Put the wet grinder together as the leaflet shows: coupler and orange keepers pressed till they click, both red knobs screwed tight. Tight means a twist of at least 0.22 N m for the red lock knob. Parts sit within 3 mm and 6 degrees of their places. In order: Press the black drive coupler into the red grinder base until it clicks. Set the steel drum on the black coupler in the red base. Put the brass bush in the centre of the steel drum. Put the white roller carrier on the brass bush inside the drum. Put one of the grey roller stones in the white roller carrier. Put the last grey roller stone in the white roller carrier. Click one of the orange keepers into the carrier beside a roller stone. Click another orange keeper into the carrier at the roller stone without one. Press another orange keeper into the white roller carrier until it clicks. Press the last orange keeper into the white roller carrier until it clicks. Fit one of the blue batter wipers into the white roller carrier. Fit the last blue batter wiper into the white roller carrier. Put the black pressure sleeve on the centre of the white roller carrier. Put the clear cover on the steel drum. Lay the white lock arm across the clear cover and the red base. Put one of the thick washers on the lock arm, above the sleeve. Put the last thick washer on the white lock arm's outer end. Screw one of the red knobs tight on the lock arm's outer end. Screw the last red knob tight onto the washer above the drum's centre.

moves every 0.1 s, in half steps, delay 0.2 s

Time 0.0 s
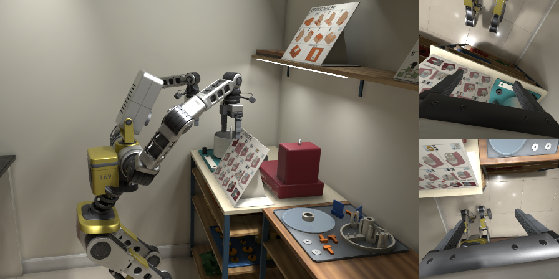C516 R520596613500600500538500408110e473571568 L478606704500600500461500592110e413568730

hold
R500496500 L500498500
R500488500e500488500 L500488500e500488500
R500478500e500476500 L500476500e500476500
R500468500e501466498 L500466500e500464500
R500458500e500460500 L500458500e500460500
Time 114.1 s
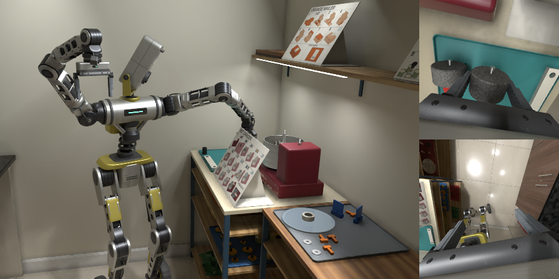C516 R391558600500600500417500445110e338534638 L554661766500600499401500488075e512566719

L526390437500530500500
L526392435500530500500
L524394435500530500500
L524394433500528500500
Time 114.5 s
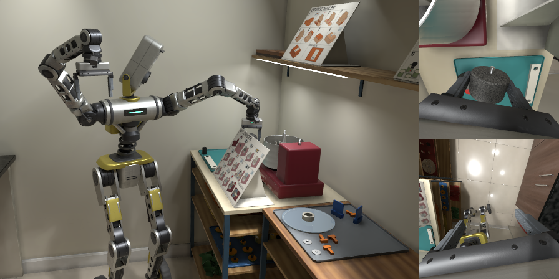C516 R391558600500600500417500445110e338534638 L559638753500600500400500510075e504556711

L524398435500526500500
L522412443500522500500
L519426453500520500500
L515444464498514500500
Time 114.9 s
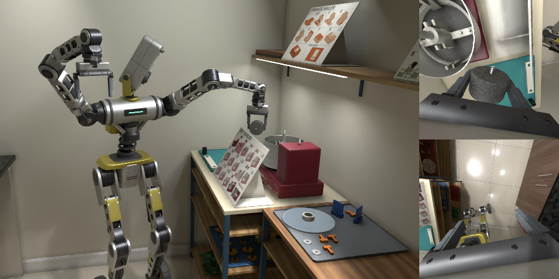C516 R391559600500600500417500445110e338534638 L564617739500600500404500529075e499551709

L511458474498510498500
L507474482500506498500
L502482488500504500500
L500490494
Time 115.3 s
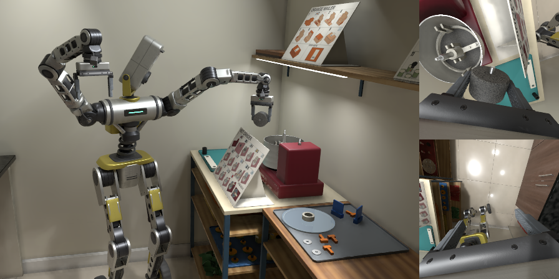C516 R391559600500600500417500445110e338534638 L567606732500600500408500539075e498549710

L500494500500502500500
hold
hold
hold
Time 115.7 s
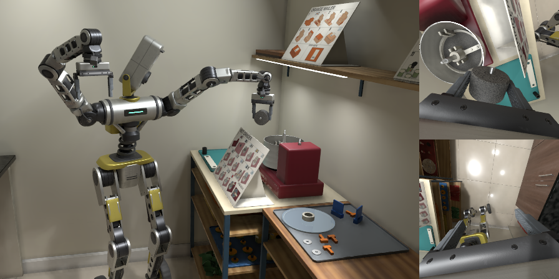C516 R391559600500600500417500445110e338534638 L567605731500600500408500540075e498549710

hold
L498496498
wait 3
B501500500
B510500500
B525500500
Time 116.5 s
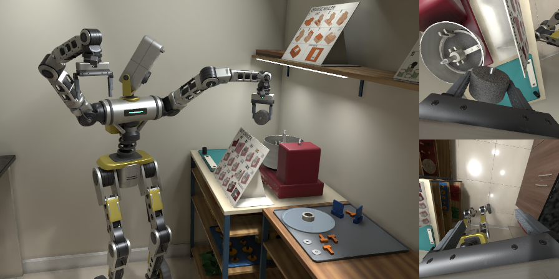C516 R391558600500600500417500445110e338534638 L567605730500600500408500540075e498549710

B540500500
B550500500
B552500500
B546500501
